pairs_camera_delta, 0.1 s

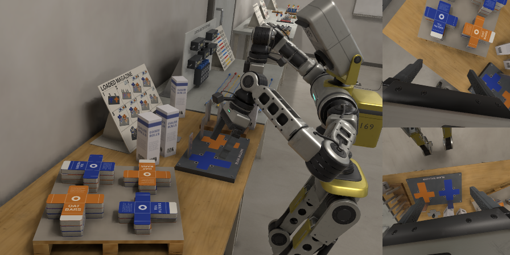R 223 -123 1423, -9 91 40, -18 38 -91, 110. L 82 51 1155, -45 84 30, -17 -41 90, 110. Base. Camera 771, 9 -91 -40

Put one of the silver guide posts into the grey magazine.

R: position x=+1 y=-1 z=+13 rotation rx=+0.1 ry=-0.7 rz=-0.3 grip=-40 | L: position x=+0 y=+0 z=+0 | base forward=+0 left=+0 turn_left=+0.0
